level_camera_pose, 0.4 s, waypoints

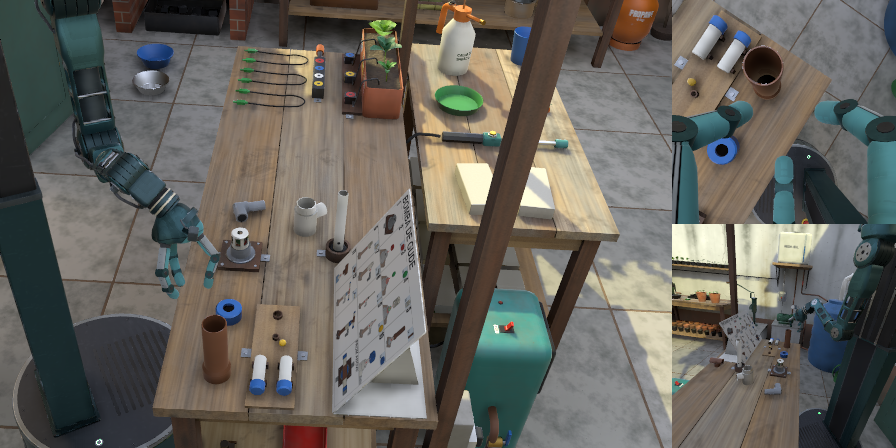R -222 1045 1017, 18 89 -42, -98 16 -8, 62, tips 0 -40 153, 34 20 153, -34 20 153. Base. Camera 1253, 5 65 76, 100 -7 0
R445761504518589458402516492062t500500500i500500500m500500500 B500500500

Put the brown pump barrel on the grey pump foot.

R456764493505599487402507517063i501500500
